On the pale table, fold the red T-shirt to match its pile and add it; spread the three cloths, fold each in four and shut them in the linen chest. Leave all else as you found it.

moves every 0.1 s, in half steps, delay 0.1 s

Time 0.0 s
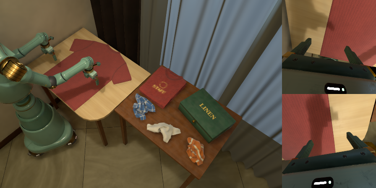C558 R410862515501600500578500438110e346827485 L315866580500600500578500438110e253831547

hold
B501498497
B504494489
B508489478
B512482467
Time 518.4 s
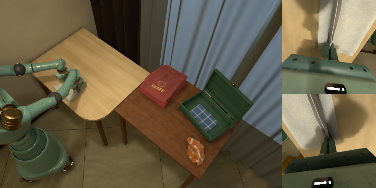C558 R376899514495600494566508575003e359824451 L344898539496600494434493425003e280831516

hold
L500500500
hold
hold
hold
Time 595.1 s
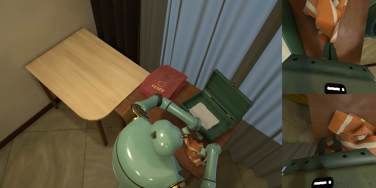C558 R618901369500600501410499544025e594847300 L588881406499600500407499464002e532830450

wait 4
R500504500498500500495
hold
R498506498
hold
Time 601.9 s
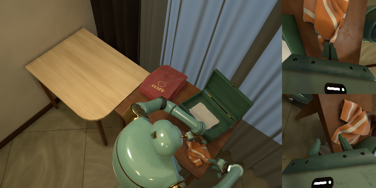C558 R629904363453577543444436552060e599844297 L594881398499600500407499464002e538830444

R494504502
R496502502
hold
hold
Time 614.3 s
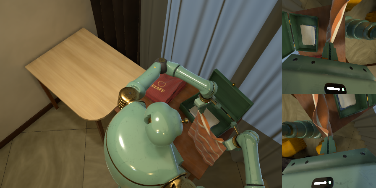C558 R619797361486595527589500545002e616756276 L594796410507599488411500455002e532748459

R500458498e500454500 L500458500e500454498
R500458500e500454500 L498458500e500454498
R498460500e500454500 L498460498e500454498
R498468500e498460500 L498468500e500458498
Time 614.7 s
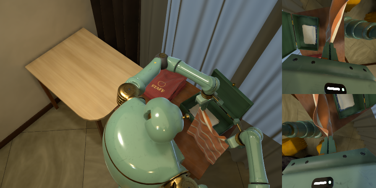C558 R619788361486595527589500545002e616746276 L595787410507599488411500455002e532738459

R498476498e498466500 L500476500e500466498
R498486500e500478500 L500486500e498478500
R500494500
hold
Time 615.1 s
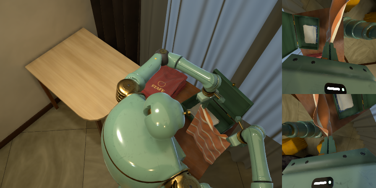C558 R619783361486595527589500545002e615739275 L594782410507599488411500455002e532730459

hold
hold
hold
hold
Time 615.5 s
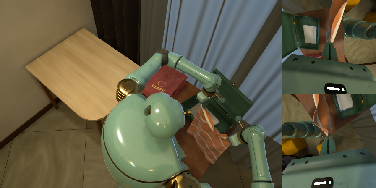C558 R619783361486595527589500545002e615739275 L595782410507599488411500455002e532730459

B498502501
B495505503
R496498500 B492508505
L494496500500500500500 B489511507
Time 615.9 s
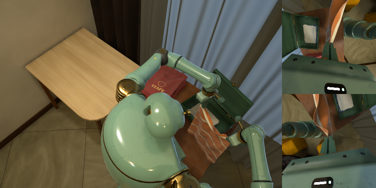C558 R618783362486595527589500546002e614739276 L594782411507599488411500455002e530730459

B486514509
B483517511
B479520513
B476522514
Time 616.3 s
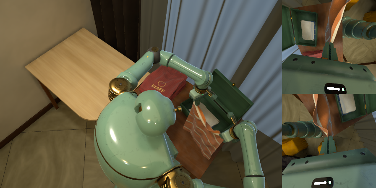C558 R610783368485595527588500548002e608739282 L583782416507599488412500453002e519730462

B474525516
B471528518
B469529519
B468530520
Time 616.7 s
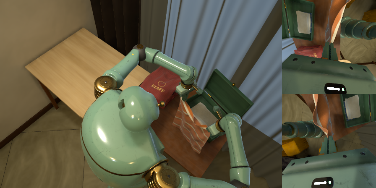C558 R590783378484595526585500553002e592739293 L562782425507599488415500448002e492730468

B466533521
B465534521
B463535522
B463535523
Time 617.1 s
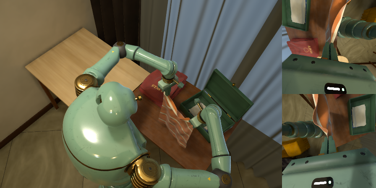C558 R571783388483595525582500557002e579739302 L540782433508599489418500443002e471730472

B462536523
B462535523
B463535523
B463535523
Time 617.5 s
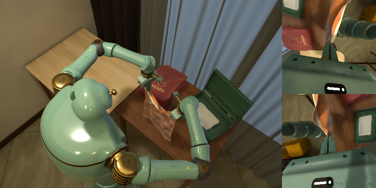C558 R543783399481595524577500564002e555739316 L508782442509599489422500437002e432730475

B464534522
B465533521
B467532520
B469530520
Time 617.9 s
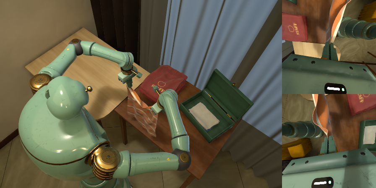C558 R521783407479595523573500568002e541739323 L484782447510599490426500433002e411730476

B470528518
L500500500 B473526516
B475524515
B478521514
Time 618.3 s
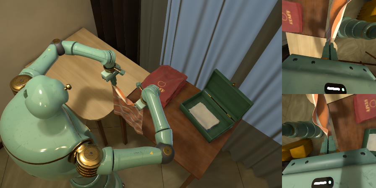C558 R500783412478595521570500572002e525739330 L461782451510599490430500429002e386730476

B481518512
B485515510
B488512507
B491509505
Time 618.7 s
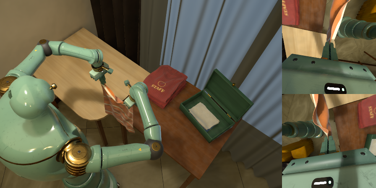C558 R485782416478595521567500574002e513739334 L444782452511599491433500426002e368730474

B495505504
hold
B499502500
B498506499
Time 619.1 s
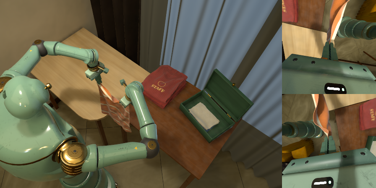C558 R482782416477595520566500575002e511739335 L441782453511599491434500425002e365730474

B497510500
B496514500
B494518500
B493522500
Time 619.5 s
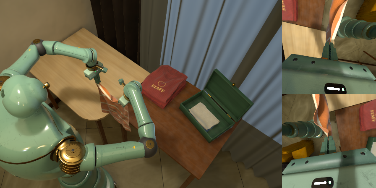C558 R478783418477595520566500575002e505739337 L437782455510599491433500425002e359730477

B493525500
B492529500
B490533500
B489535500
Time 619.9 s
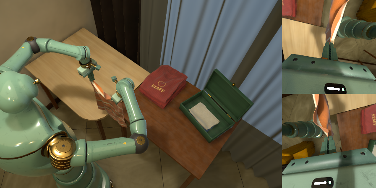C558 R469783422477595520566500575002e497739341 L428782459510599491433500425002e351730481

B488539500
B488541500
B487543500
B486545500
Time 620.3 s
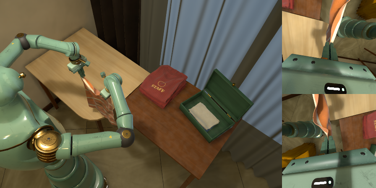C558 R451783431477595520566500575002e477739351 L410782467511599491433500425002e331730490

B486547500
B486548500
B485548500
B485549500
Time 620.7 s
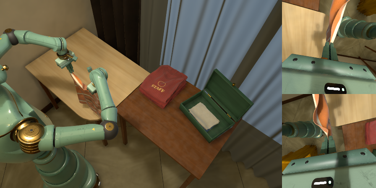C558 R434783439477595520566500575002e462739358 L393782475511599491433500425002e316730497

B485549500
B485549500
B485549500
B486548500
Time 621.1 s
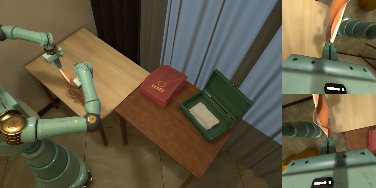C558 R411783449477595520566500575002e437739369 L370782486510599491433500425002e291730508

B486546500
B487544500
B487544500
B488541500
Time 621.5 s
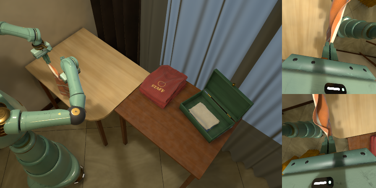C558 R394783457477595520566500575002e423739376 L353782494511599491433500425002e277730515

B488538500
B489535500
B490532500
B492528500
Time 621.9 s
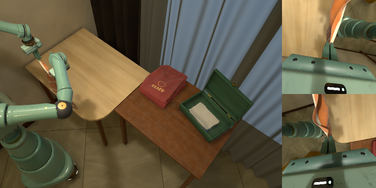C558 R378783465477595520566500575002e407739383 L337782501511599491433500425002e261730522

B493525500
B493522500
B494518500
B496513500
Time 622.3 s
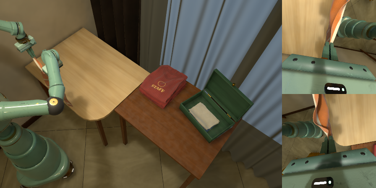C558 R367783470477595520566500575002e395739389 L326782507511599491433500425002e249730528

B497509500
B499505500
hold
hold
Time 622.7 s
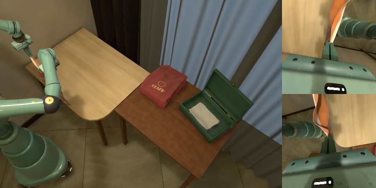C558 R364782471477595520566500575002e392739390 L323782508511599491433500425002e247730529

hold
hold
hold
hold
